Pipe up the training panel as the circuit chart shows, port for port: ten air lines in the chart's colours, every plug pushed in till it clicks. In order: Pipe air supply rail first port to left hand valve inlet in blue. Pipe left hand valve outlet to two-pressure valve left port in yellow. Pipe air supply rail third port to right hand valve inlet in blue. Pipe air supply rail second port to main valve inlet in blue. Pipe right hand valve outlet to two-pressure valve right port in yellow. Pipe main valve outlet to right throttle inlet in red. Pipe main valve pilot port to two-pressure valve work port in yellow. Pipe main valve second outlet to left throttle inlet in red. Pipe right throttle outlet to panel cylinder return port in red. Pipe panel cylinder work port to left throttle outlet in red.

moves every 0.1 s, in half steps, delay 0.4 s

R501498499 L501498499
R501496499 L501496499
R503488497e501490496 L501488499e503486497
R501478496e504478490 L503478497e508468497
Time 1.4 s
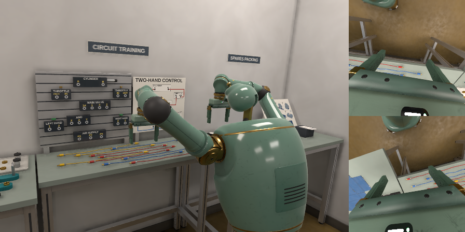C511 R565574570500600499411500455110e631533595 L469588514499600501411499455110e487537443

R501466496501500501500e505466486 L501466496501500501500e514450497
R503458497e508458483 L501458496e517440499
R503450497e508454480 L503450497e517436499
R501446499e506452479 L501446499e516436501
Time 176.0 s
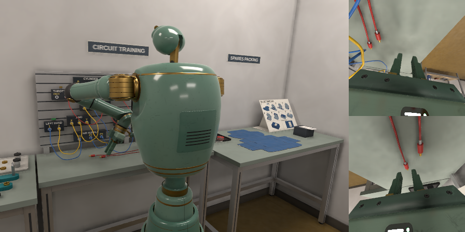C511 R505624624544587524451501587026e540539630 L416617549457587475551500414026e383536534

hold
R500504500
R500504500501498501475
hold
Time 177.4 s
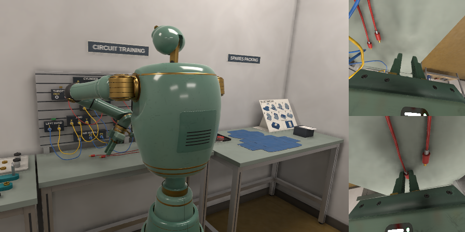C511 R507631625543587525450500586012e541542629 L416618549457587475551500414026e383536534

R584482545 L581512553
R585484546e586482492 L587508562
R585488546 L589506566
R585488546 L586504569e584524553
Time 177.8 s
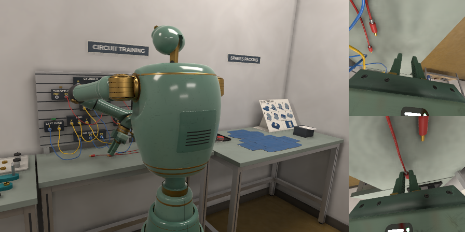C511 R519625632543587525450500586012e556534631 L423620553457587475551500414026e390540543

R582488546 L579504576
R580488544 L570502584
R565490536 L549500594503502500500
R545492525 L525496597
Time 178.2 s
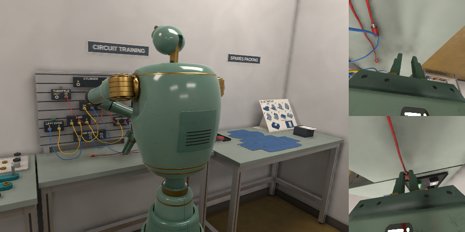C511 R534622641543587525450500587012e569532630 L439621565457586474551500414026e403544553

R525494515 L500494582501502499500
R509496505 L485494563
L482498538
L491500516
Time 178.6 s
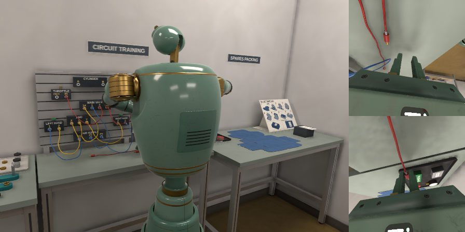C511 R550620650543587525450500587012e583528625 L454622582457586474551500414026e421545563

L496500504
hold
R501500499
hold
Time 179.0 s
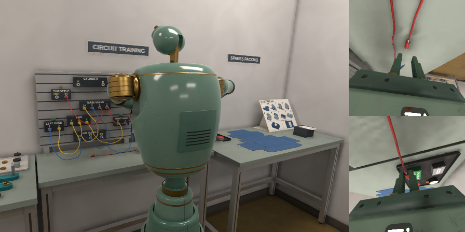C511 R553619652543587525450500587012e586528624 L453621596457587474550499414026e428544566

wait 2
L506508503
L512520505
L516532506500502500500
L516536509
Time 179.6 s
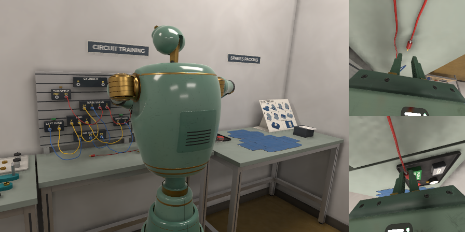C511 R554619652543587525450500587012e586528624 L452621596457587475550500413026e428544566

L512532505
L504524501
L500512500
hold
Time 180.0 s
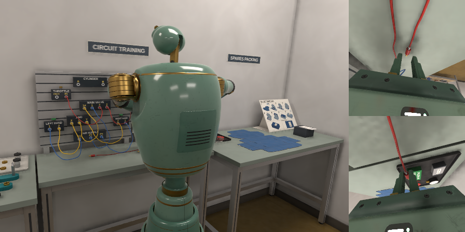C511 R554619652543587525450500587012e586528624 L455626598457587475550499413026e431546566

hold
L500500500500500500474
hold
hold
